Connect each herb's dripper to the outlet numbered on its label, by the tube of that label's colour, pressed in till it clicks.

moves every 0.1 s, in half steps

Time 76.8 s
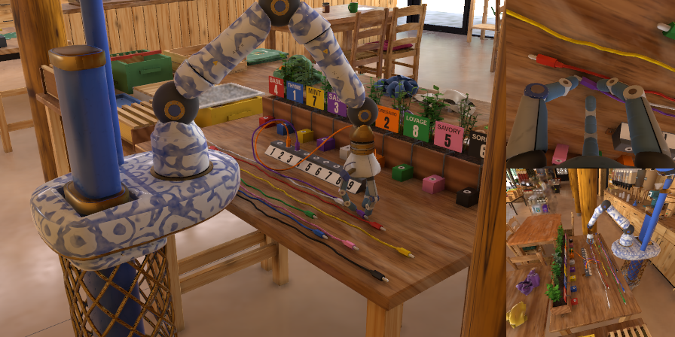C522 R566665580501600497461503592030t500470647i517510647m483510647e516537586

R499516498
R500512500
R500510500
R500510500
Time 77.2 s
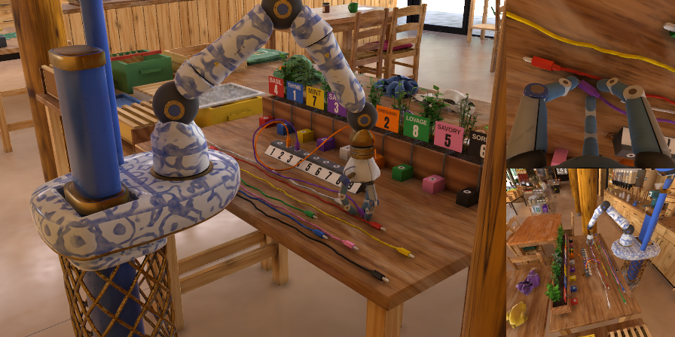C522 R566667580501600497461504592030t500470647i517510647m483510647e517539586

hold
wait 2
Ri497498501m503498501
hold
Rt500501500
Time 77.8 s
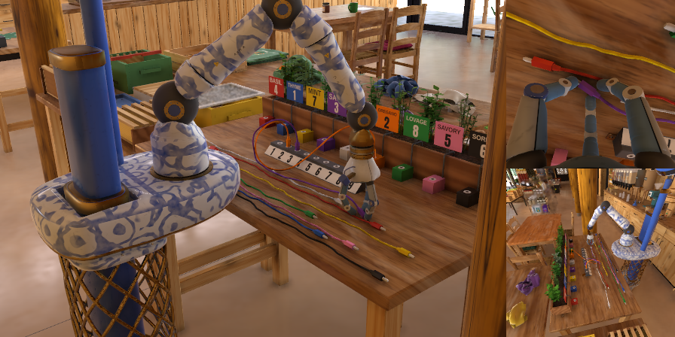C522 R566667580501600497461504592029t500470647i516510647m485509647e517539586

Ri496497499m504498499
Ri496497499
Rt500502499
Ri497498499
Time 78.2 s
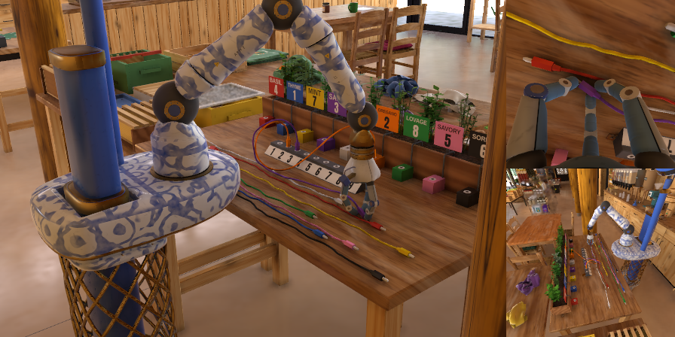C522 R566668580501600497461504592024t500470646i514508647m487507647e517539586

Ri496498499
Rt500501500i495497498m502498499
Rt500501501i495498498m503498499
Ri495498498m504498498
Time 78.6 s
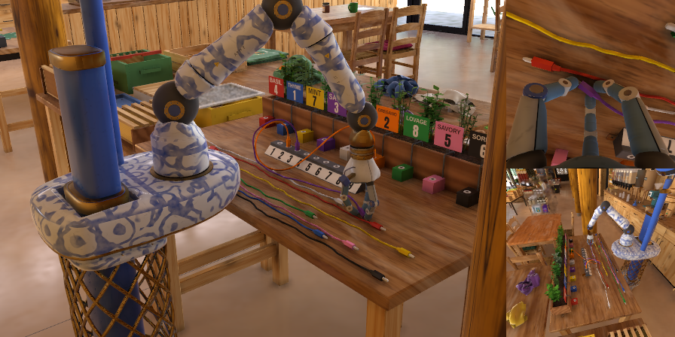C522 R566668580502600497461504592023t500470646i512507647m487507647e517539586

Rt500502502i495498498m505498498
R498504501497500500500m505498498
R498504504488500495500
R495504507475500490500
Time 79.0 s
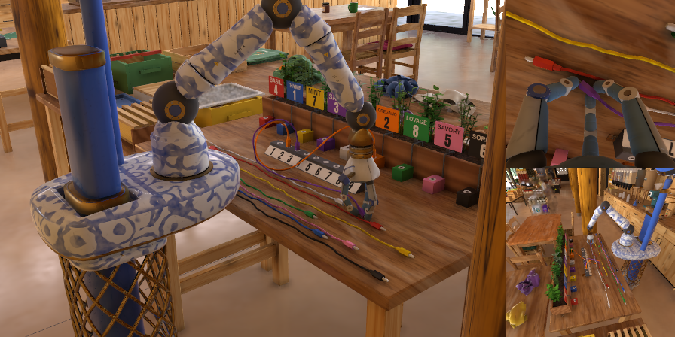C522 R566668580503600492461508592022t500471648i512507647m488506647e517539590

R495502507468500488500
R495500507465502487500t500498498m500501500
R497498505464502486500t500497498
R497498505463500484500t500497498m501502500
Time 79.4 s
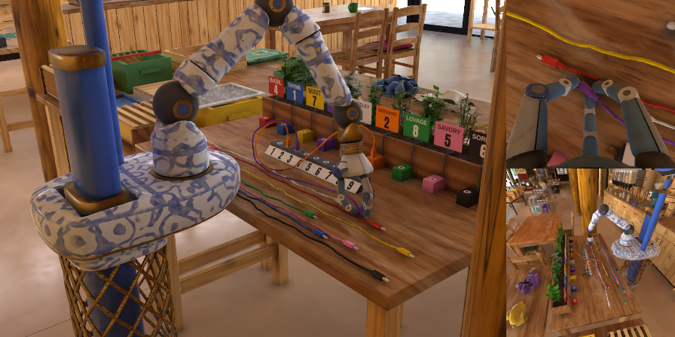C522 R565667581512594469464533587022t500469647i511506646m487506647e512541612

R500498506463500484500t500499499
R500498506463500484500t500501500i498500499
R498498504463500484500e447574619
R497498505464500483500m502500499
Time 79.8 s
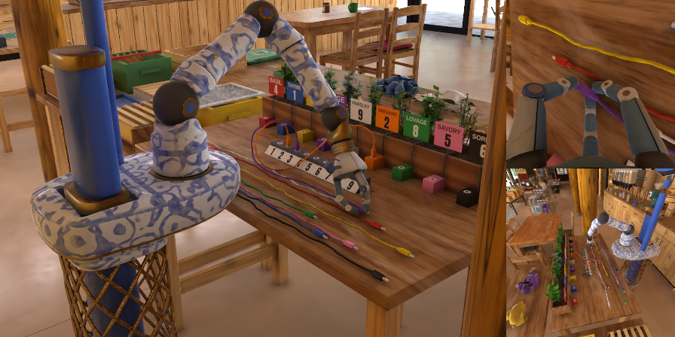C522 R565667581522582447469558575022t500469646i510506646m487507647e504553636

R498498507464500483500
R498500507463500484500
R498500504464500486500i498501500
R498500504467498486500m501499500
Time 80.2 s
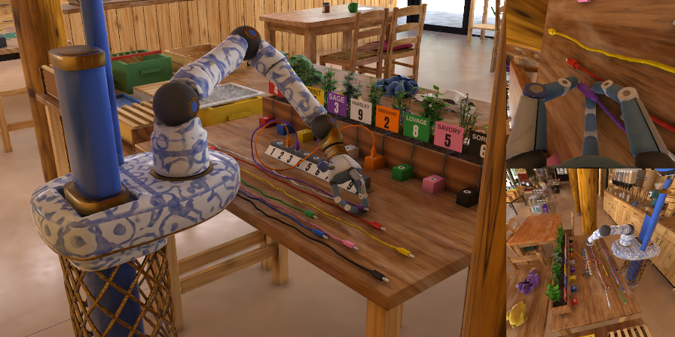C522 R565666582530563428476578558022t500469646i510506646m487507647e492572654

R500500503479498491500
R500500503492500497500
hold
hold
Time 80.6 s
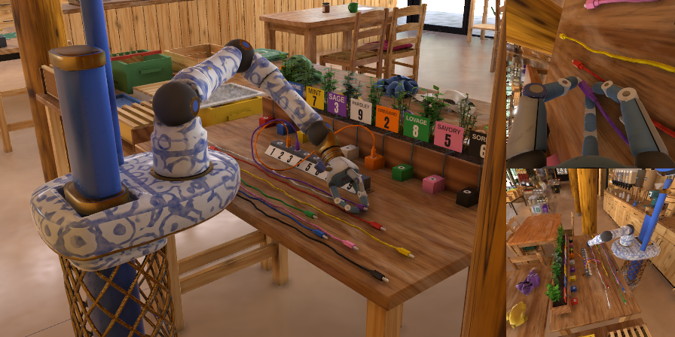C522 R565666582532555423479584550022t500469646i509507646m487507647e488579658

Rt500502500i501499500
Rt500504500
hold
Rt500504500
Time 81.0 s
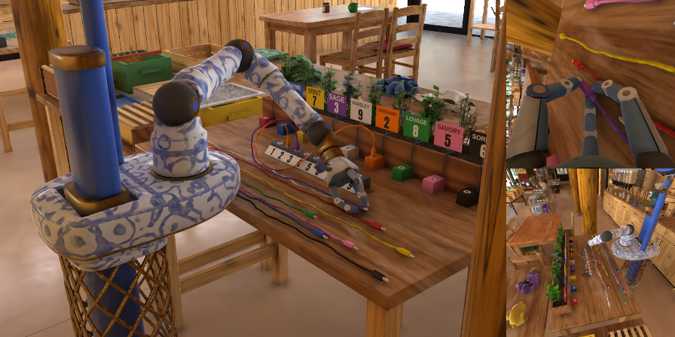C522 R565666582532555423479584550020t500473646i511506646m487507647e488579658

Rt500504500
Rt500504500
Rt500504500
Rt500504500
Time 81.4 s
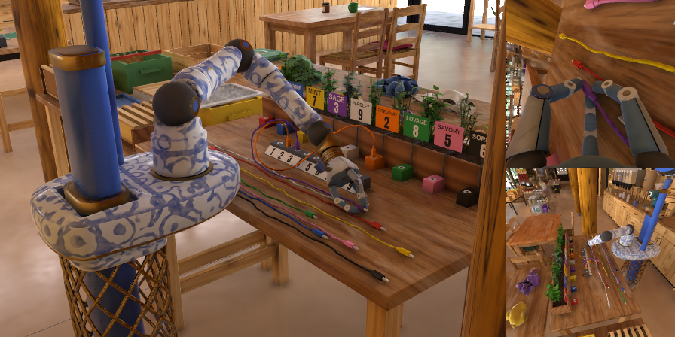C522 R565666582532555423479584551016t500478646i511506646m487506647e488579658

Rt500504500
Rt500504500
Rt500504500
Rt500504500
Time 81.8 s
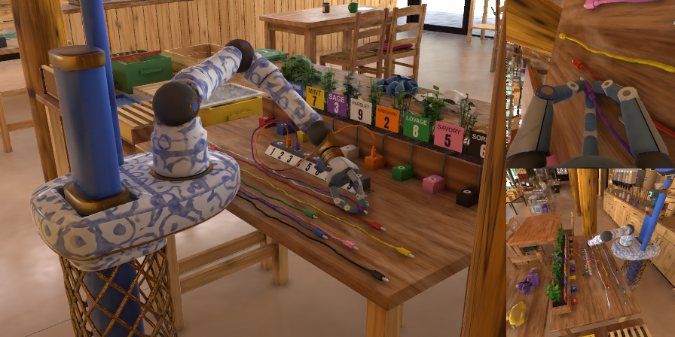C522 R565666582532555423479584551014t500482646i511506646m487507647e488579658

Rt500505498i493496496m509496496
Rt500517490i476487483m525486482
Rt500528481i465480467m536479466
Rt500531478i462479461m538479461
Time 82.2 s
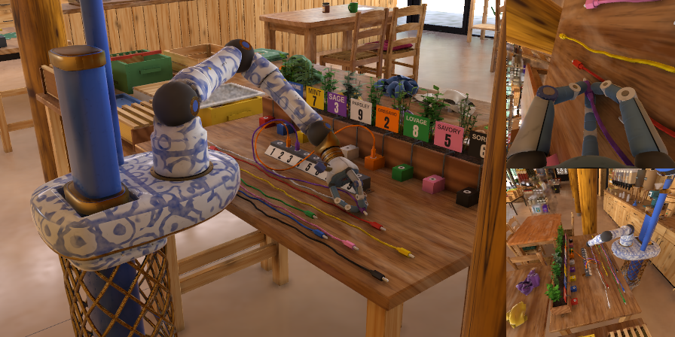C522 R565666582532555423479584551007t500485645i508504645m490505645e488579658

Rt500529479i463480462m537480462
R500494500i464480463m537480463
R500488500504500502500
R502476499511500504500t500528480
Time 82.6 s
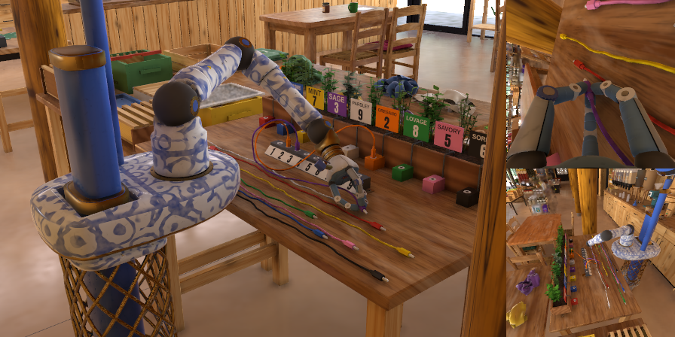C522 R565665582532556423478583551006t500486644i508504644m490505645e488578657

R500468497519500507500
R500460497525500510500
R502456499526500512500e523398444
R502454499525500510500
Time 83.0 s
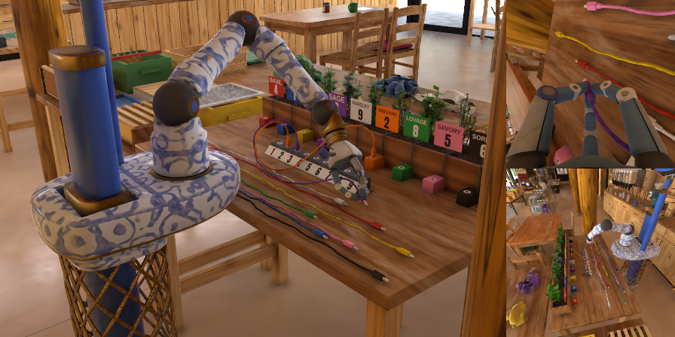C522 R565656582527571435473570566006t500486644i508504644m490505645e492559649

R502458499521500509500
R500474497512500505500
hold
hold
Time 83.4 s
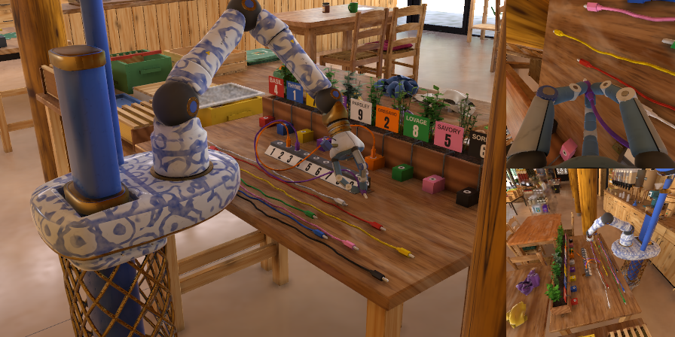C522 R565652582525577441470564571006t500486644i508504644m490505645e494548640

hold
hold
R501482507505506503500
R500460513510514505500
R500440518514520504500
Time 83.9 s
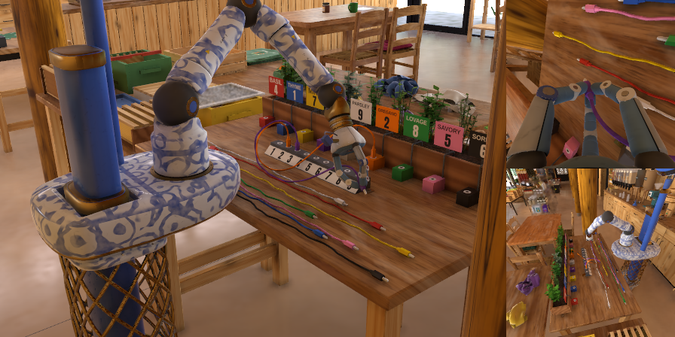C522 R565648583521579442473561574006t500486644i508504644m490505645e494544637

R500430524517524504500
R500420531521528506500i463481463m538481463
R500418537522530505500e488458458
R498426549524530503500
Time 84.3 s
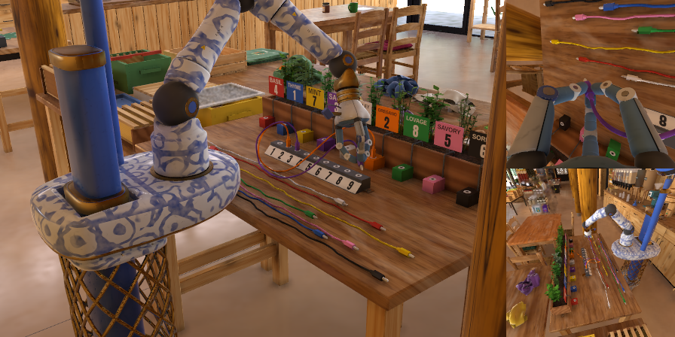C522 R565632590509587451487549586006t500486644i508505645m491505645e491533627

R495438565524532503500
R494454582523532502500
R491468597521532500500
R490478608523530499500
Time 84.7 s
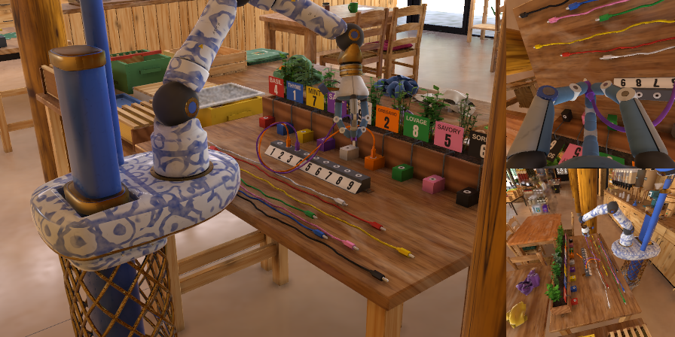C522 R563622607499594465507535594006t500486644i508505645m491505645e489530625

R490484611523530499500
R489488613521532497500e493510522
R489488613522532495500e488510523
R487488614520530493500
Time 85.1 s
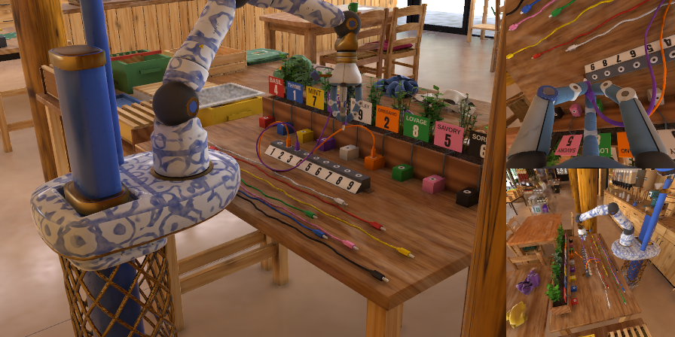C522 R561619628495598479526522594006t500486644i508505645m491505645e488531628

R487488611520530493500
R489488613522530492500
R487488614521532490500
R486488612519532489500
